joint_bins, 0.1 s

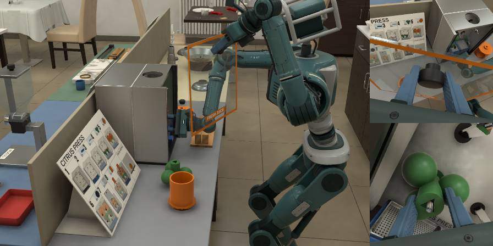R joints 98 -14 -140 81 -165 83 93, 606 64 911, 100 2 -1, 2 -70 72, 41. L joints 150 76 -82 92 -65 105 3, 343 388 1324, 65 -36 -67, -48 -88 -1, 35. Torso joints 331. Base. Camera 264 1733 1685, 13 -90 -41, -99 -13 -1

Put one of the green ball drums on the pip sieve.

128 128 128 128 128 128 128 135 128 128 128 128 128 128 128 0 128 128 128 128
